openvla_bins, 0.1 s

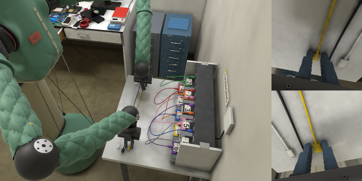R -35 293 1154, -3 85 53, 98 13 -15, 21. L 54 -39 1435, 9 39 92, -98 -13 15, 17. Base. Camera 1080, -3 -65 -76

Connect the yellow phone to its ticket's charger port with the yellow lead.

128 128 128 128 128 128 0 128 128 128 128 128 128 0 128 128 128
